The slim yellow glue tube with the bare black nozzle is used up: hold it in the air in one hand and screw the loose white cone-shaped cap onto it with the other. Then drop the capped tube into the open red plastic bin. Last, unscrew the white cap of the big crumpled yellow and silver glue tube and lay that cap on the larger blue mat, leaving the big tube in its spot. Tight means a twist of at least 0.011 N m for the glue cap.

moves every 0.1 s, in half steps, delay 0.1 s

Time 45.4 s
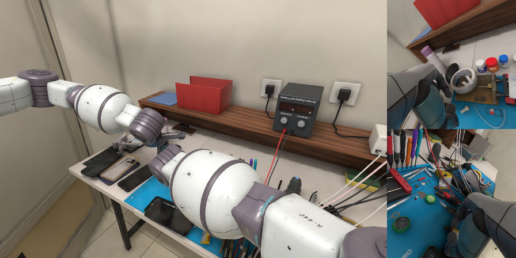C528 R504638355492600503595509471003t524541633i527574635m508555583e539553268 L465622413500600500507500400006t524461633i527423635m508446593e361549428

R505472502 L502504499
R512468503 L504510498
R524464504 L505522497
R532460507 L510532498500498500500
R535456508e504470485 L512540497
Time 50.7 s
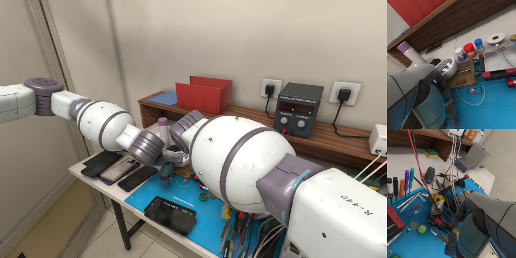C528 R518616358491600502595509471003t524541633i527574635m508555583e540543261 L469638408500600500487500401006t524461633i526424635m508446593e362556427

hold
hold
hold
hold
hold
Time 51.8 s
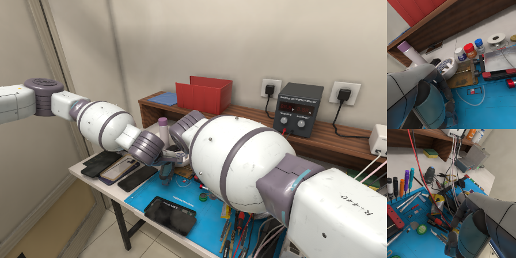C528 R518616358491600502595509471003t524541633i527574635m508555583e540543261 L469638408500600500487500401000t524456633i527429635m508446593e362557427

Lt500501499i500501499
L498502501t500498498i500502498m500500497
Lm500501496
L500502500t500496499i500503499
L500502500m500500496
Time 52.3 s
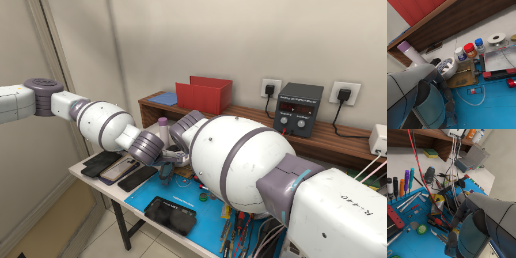C528 R518616358491600502595509471003t524541633i527574635m508555583e540543261 L469638408500600500487500401000t524456633i527430635m509446591e362557427

Lm500500496
L500504500m500500496
Lm500500496
hold
L500502500m500499497
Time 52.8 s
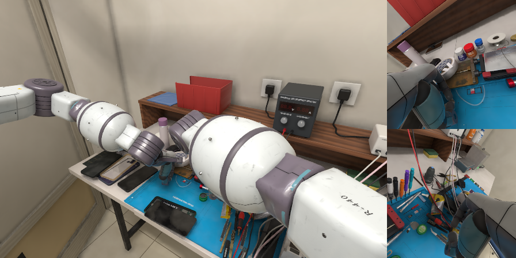C528 R517616358491600502595509471003t524541633i527574635m508555583e540543261 L469638408500600500487500401000t524455633i527430635m509446585e362557427

hold
hold
R500496500 L500500500
R500492500 L500494500
R500486500 L500484500
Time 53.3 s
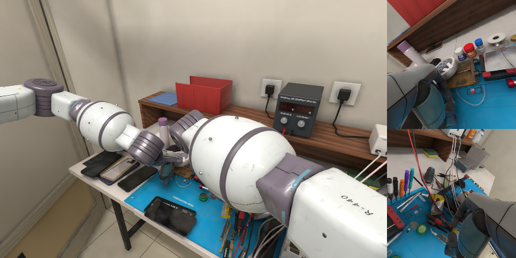C528 R518616358491600502595509471003t524541633i527574635m508555583e540543261 L469638408500600500487500401000t524455633i527430635m509445582e362557427

R498480501 L500474500
R497466503502496504500 L502456499502502499500
R497456508503492507500 L501440497506506499500e502460504
R496450511508484512500 L503424497516512501500e508444503
R491452515513476518500 L504418494528518503500e514436502
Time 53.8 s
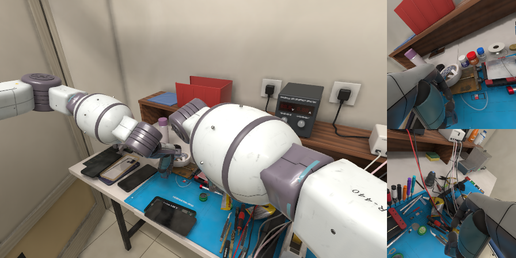C528 R517608359488599504596512475003t524541633i527574635m508555583e540540259 L469628408500600503484503401000t524455633i527430636m509445582e361552427

R491458518517468527500 L505420491537526503500e519434498
R492464521520462533500 L507426490546534503500e520430495
R492470526523458536500 L508428490551538505500e523426492
R488478527524458537500 L506434489553538504500e522428490
R486480531526458537500 L507434490553538504500e515428491
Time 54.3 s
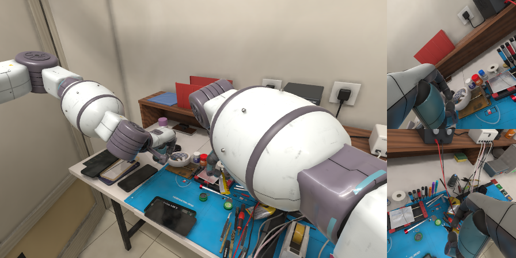C528 R513598365462592511592538509003t524541633i527574635m508555583e540538247 L470607407504592539459537417000t524455633i527430636m509445582e366535427

R486482533526458537500e497510464 L507436492553538504500e513428485
R485486534526456537500e496506478 L509434491552536502500e514424483
R485484538526456537500 L510432493552538502500e510420480
R481494535524458537500 L511442490553538504500e509424481
R483492539524458537500 L514442491553538504500e502432481
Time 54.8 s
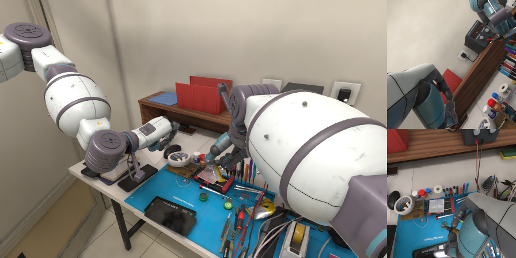C528 R507593373432573506566556550003t524541633i527574635m508555583e540541241 L473589406521565573436566460000t524455633i527430636m509445582e369515423

R484492541524458537500 L517442490552538502500e481468498
R481496540524458537500 L521446488550538503500e458508515
R477492541524458537500 L525452488547538502500e452524520
R475494540523458536500 L529462487546536503500e457526517
R476492540521464532500 L534476482540530501500e474528514
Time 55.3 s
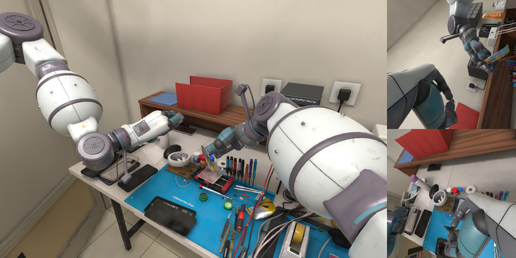C528 R502589382414549489522557579003t524541633i527574635m508555583e540549250 L480574403546530584429569514000t524455633i527430636m509445582e364509423

R476492538517470527500 L538494478531524501500e485540516
R478488532512478521500 L537506481520516500500e501548511
R479488530507484515500 L531514486511510499500e508538507
R484494518503490507500e495518533 L521516488504506500500e513524500
R489490514503496505500 L515506491504504500500
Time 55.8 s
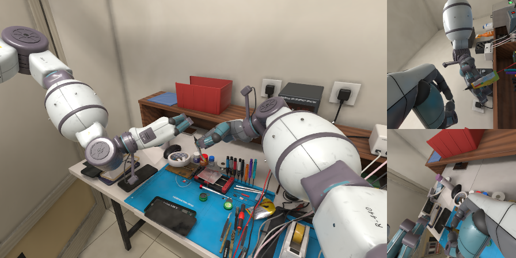C528 R496586390410535474494549587003t524541633i527574635m508555583e539556266 L489572398558513580433563539000t524455633i527430636m509445582e362518426

hold
L504496498
hold
hold
L504502498502500499500t501498499i501504498m500499499
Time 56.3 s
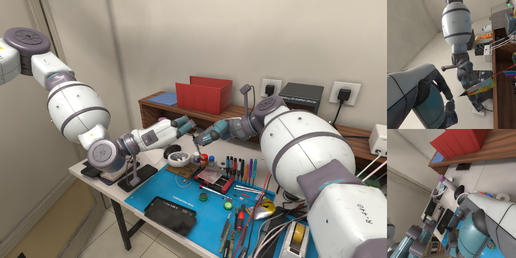C528 R495585391410534473492548587003t524541633i527574635m508555583e538558269 L490573397559512580433563540000t524455633i527430636m509445582e364519426

L509506496505498497500
L513510494510496498500
L514512491511494499500
L510512493508494498500
L507510492e523508494
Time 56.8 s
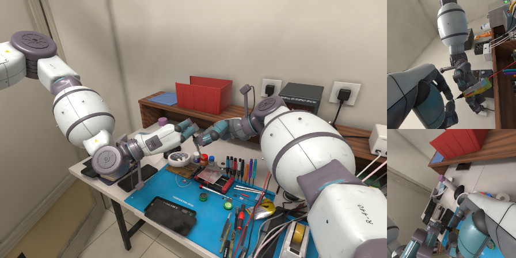C528 R495586391410534473492548587003t524541633i527574635m508555583e538558269 L492575396557506582433561542000t525456633i528431635m509444581e368521425

L506510495
L506510495
L505512496
L505512496
L505510496
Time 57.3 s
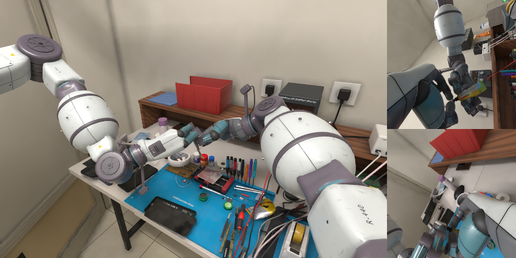C528 R495585391410534474492548587003t524541633i527574635m508555583e538558268 L494578394556505583433561542000t525456633i528431635m509444581e372524424

L503506497e495520504
Le490516507
hold
hold
hold
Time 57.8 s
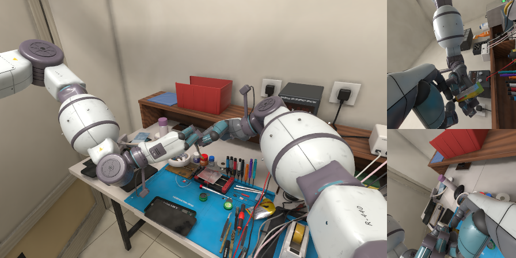C528 R495586391410534473492549587003t524541633i527574635m508555583e538559269 L494579394556505583433561542000t525456633i528431635m509444581e372527424

Lt500498499i500502498
Lt500499500i500501500
Lt500501500i500499500
hold
Lt500501500i500499500
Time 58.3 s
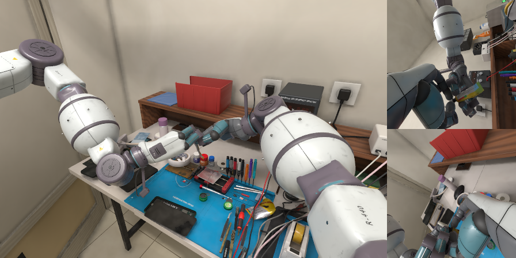C528 R495585391410534473492548587003t524541633i527574635m508555583e538559269 L494579394556505583433561542000t524456633i527430636m509444581e372527424

Lt500502500i500499500
Lt500504500i499496500m500500502
Lt500505500i499493500m500501506
Lt500503500m500500507
Lt500501500m500500507
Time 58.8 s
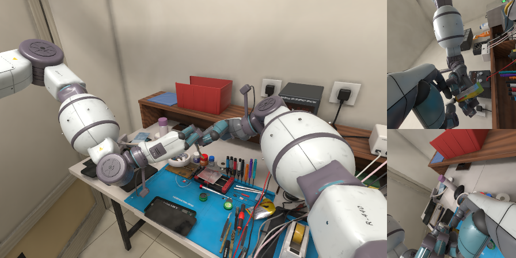C528 R495586391410534473492548587003t524541633i527573635m508555583e538559269 L494579394556505583433561542006t524461633i526424635m509445585e372527424

Lm500501506
hold
Lm500500503
hold
Lm500500501
hold
L497498497
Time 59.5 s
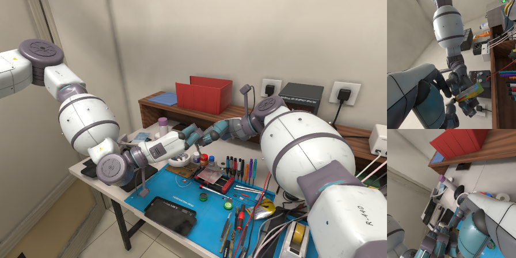C528 R495585391410534473492548587003t524541633i527573635m508555583e538559269 L494579394556505583433561542007t524461633i526422636m509446593e372527424

L491496491
L484490485496500500500
L479484483489500501500
L481480487475498498500e477496508
L483480492459496497500e475504507
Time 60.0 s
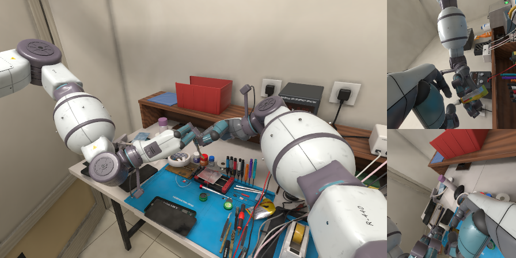C528 R495586391410534474492548587003t524541633i527573635m508555583e538559269 L491577391556510582432563539007t524461633i526422636m509446593e370527425

R500500500501498497500 L488480497447494496500e465512514
R500500500500498496500 L490478502441496496500e458518513
R502506499499498494500 L489482505439496497500e450518516
R504496500499498494500 L492476510438496495500e452510511
R503506497498496492500 L493488510437496496500e451516514
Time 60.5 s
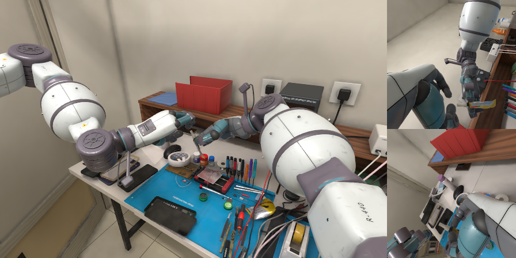C528 R495586391411537473493548587003t524541633i527573635m508555583e538558269 L488573391554546571434575501007t524461633i526422636m509446593e361529428

R505502497499496489500 L497488517438496495500e450518512
R505506497499496487500 L500494520438494495500e456524509
R506498499499496489500 L503492521438494495500e456520509
R504506498498496490500 L504502518437496496500e460522505
R505506497498496490500 L506506517438496495500e458526509
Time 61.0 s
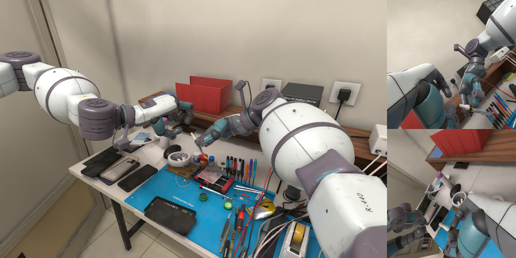C528 R497587390416544469494550586003t524541633i527573635m508555583e539556270 L488573394553576538437565458007t524461633i526422636m509446593e350534430

R506498499499496489500 L510504517438496495500e465524505
R503508497498496490500 L507514515438496495500e467532504
R502500499499498494500 L509506514438496495500e466528503
L507512510438496495500e470532501
L509510509441496496500e474532501
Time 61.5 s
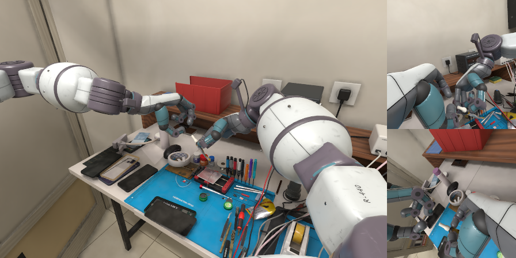C528 R498588390420549466496552586003t524541633i527573635m508555583e539554271 L490575395555583495441535427007t524461633i526422636m509446593e341541432

L508514507446496497500e478532501
L505510506459496497500e485524500
L503506503472498497500
hold
L500502500496500500500
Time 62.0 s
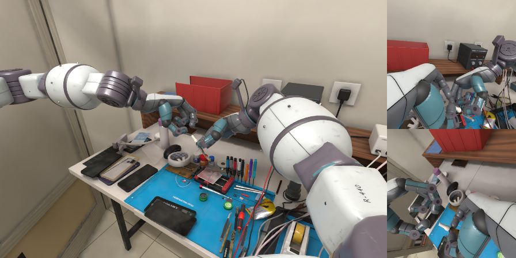C528 R498588390420549466496552586003t524541633i527573635m508555583e539554271 L492577396557575466444506418007t524461633i526422636m509446593e336547432

hold
L500500500
hold
L503506497
L506514493502500499500
L509524487502498499500
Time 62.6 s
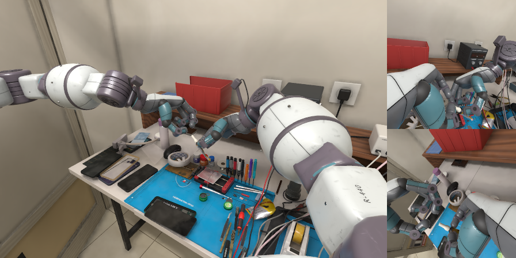C528 R498588390420549466496552586003t524541633i527573635m508555583e539554271 L492577395557575466444506418007t524461633i526422636m509446593e336548432

L513526485
L514524487
L512520492502500499500e514510498
L508514494e513502499
L506508495e508504498
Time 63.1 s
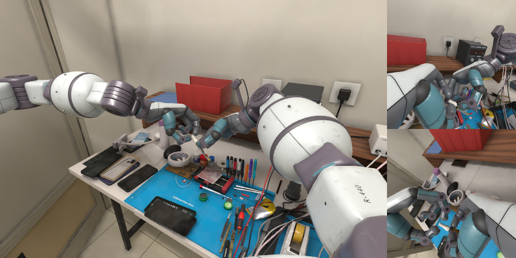C528 R498588390420549466496552586003t524541633i527573635m508555583e539554271 L495583392558575467444507417007t524461633i526422636m509446593e340553431

Le504506498
hold
hold
hold
Lt500498500i500502500
Lt500495500i501505500
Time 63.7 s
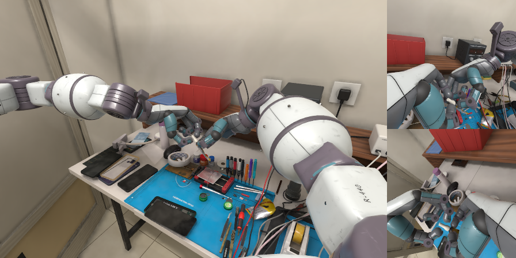C528 R498588390420549466496552586003t524541633i527573635m508555583e539554271 L495584392558575468444507417007t524461633i526422636m509446593e341553431

hold
Lt500496500i501505500
Lt500497500i500505500
Lt500497500i500505500
Lt500501499i500501499
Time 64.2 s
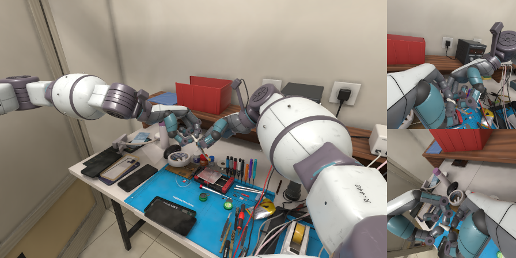C528 R498588390420549466496552586003t524541633i527573635m508555583e539554271 L495584392558575468444507417000t524456634i527429636m509446593e341553431

Lt500499498i500502498m500500498
Lt501496497i501504497m500501496
hold
Lt501494498i501505498m500500496
L500500500m500500496
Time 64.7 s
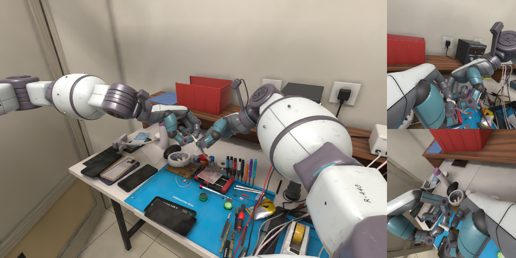C528 R498588390420549466496552586003t524541633i527573635m508555583e539554271 L495584392558575468444507417000t524456632i527430635m509447590e341553431

Lm500500496
Lm500500496
Lm500500496
hold
L500500500505506497500m500500496
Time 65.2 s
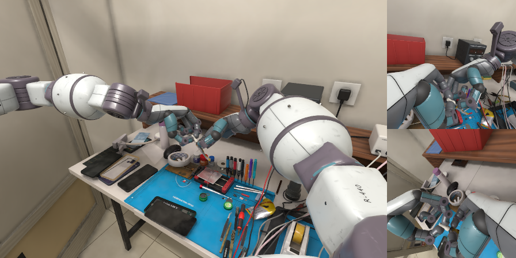C528 R498588390420549466496552586003t524541633i527573635m508555583e539554271 L495584392558575468444507417000t524455633i527430635m509446583e341553431

L500500500512516492500
L501500502521528488500e477496502
L501500502528536485500t500496498m500498499
L501500502531540481500
L501500502531542481500
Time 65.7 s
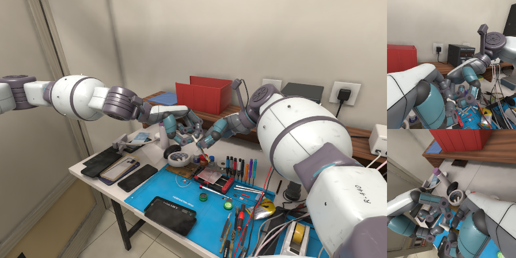C528 R498588390420549466496552586003t524541633i527573635m508555583e539554271 L496584392558575468432522430000t524455633i527430635m509446579e337553431

L501500502531542481500e475480503
L501498502531542481500
L501498502531542481500
L501498502529540482500
Rm500500501 L501498502522532485500
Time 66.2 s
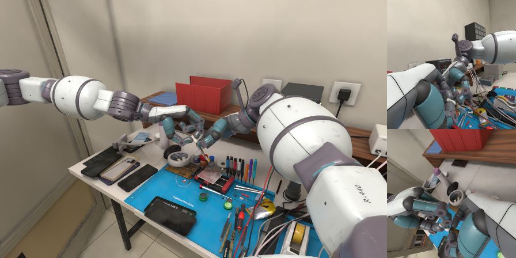C528 R497588390420549466496552586003t524541633i527573635m508555583e539554271 L496584392558575468419550468000t524455633i527430635m509444579e333547432

L501498502515524491500
Rm500500502 L500500500509512496500
hold
hold
hold
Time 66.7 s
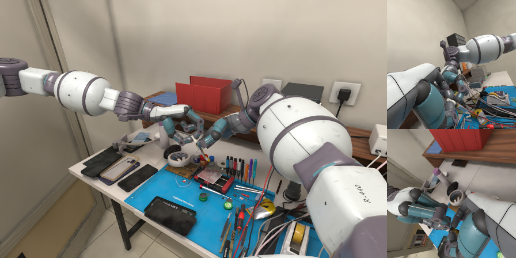C528 R498588390420549466496552586003t524541633i527573635m508555585e539554271 L496584392558575468420559490000t524455633i527430635m509444579e334539432

Ri500499499
Rt500501500i500499500
Rt500499500i500501500
hold
Rt500498500i500501500
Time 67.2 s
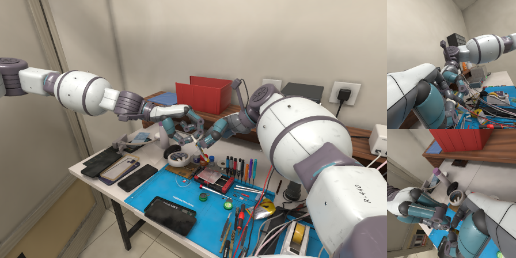C528 R498588390420549466496552586003t524541633i527574635m508555585e539554271 L496584392558575468419558489000t524455633i527430635m509444579e334539432

Rt500498500i500501500
Rt500496500i499503500
Rt500494500i499507500m500500502
Ri499507500m500500505
Rm500500506
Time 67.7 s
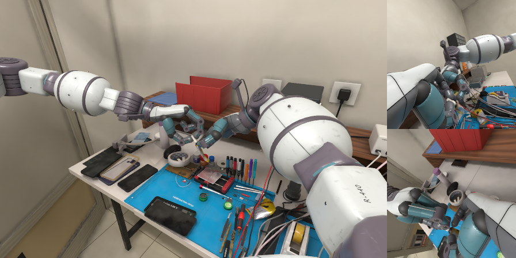C528 R498588390420549466496552586011t524535633i526579635m508555586e539554271 L496584392558575468419558489000t524455633i527430635m509444579e334539432

hold
Rm500500503
hold
Lt501495499i501506497
hold
hold
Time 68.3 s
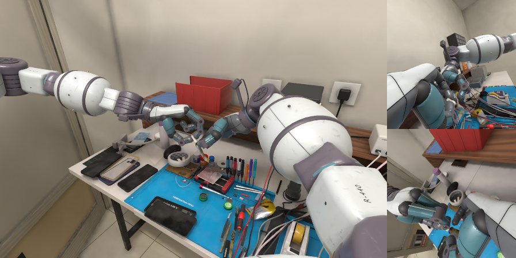C528 R498588390420549466496552586014t524534633i526583636m508554593e539554271 L496584392558575468419558489000t524455633i527430636m509444579e334539432

hold
hold
hold
L500498500506510495500
R502502499 L500498500517522490500
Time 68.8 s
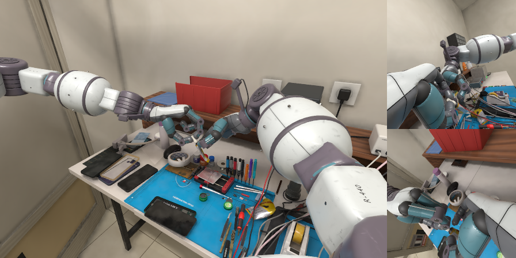C528 R498588390420549466496552586014t524534633i526583636m508554593e539554271 L496584392558575468420559490000t524455633i527430635m509444579e334539432

R501506497 L501498502528536485500
R503508497 L503500501534544482500
R502508495 L503498501537550481500
R503508497 L502498499537550481500e547462492
R500510496 L500498500539550480500
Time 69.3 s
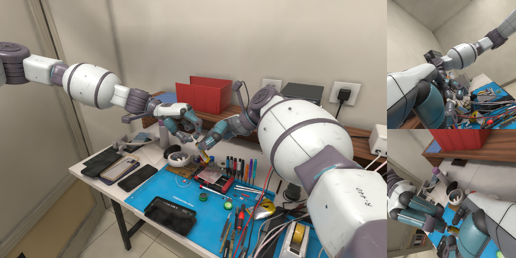C528 R498590389420549466496552586014t524534633i526583636m508554593e539554271 L497584392559574468434567534000t524455633i527431635m509444579e341528431

R500508496 L500500500539552480500
R500508496 L501500497539552480500
R503506497 L503498497538550482500
R501506497 L502498499531540486500
R501504497 L502498499522530490500
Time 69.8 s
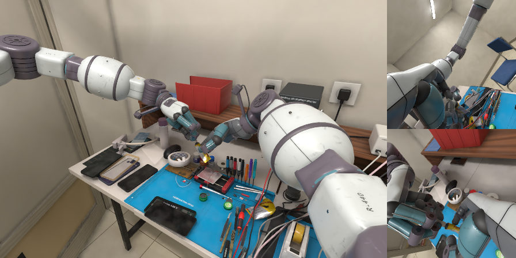C528 R498592388420549466496552586014t524533633i526583636m508554593e539555270 L497583392559574468470557577000t524455633i527430635m509444579e352523429

L500500500513516494500
hold
hold
hold
R499502503t500503500i500496500
R498504505t500505500i501495500
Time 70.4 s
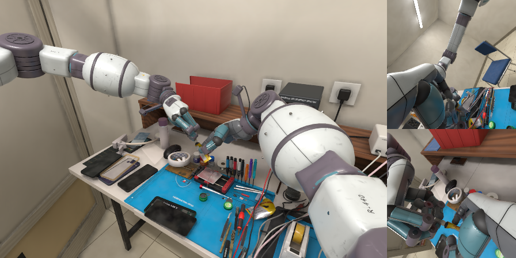C528 R498592388420549466496552586014t524533633i526583636m508554593e539555269 L497583392559574468480551583000t524455633i527430636m509444579e357521428

R496506506i501495500
R495506504i501495500
Ri500495500
Rt500501500i500495500
Rt500502500i500495500
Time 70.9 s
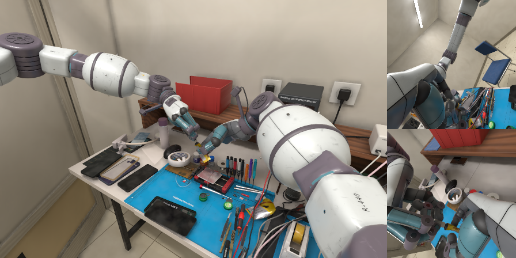C528 R498593389420549466496552586006t524539633i527575636m508554593e539556270 L497583392559574468480551583000t524455633i527430636m509444579e357521428

Rt500504500i501495500 Lt502495497
Rt500504500i500499500
Rt500505500
Rt500504500i500501499
Rt500504500
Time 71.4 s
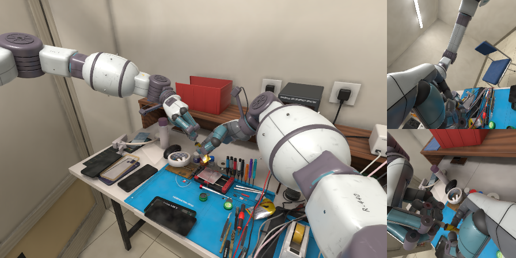C528 R498593389420549466496552586000t524543633i527571636m508554593e539556270 L497583392559574468480552583000t525455633i527431635m509444579e357521428

Rt500504500
Rt500501499i500497499
Rt501502498i501495498m500500497
Rt501503497i501494497m500499496
Ri501495498m500500496 L500500500500502500500
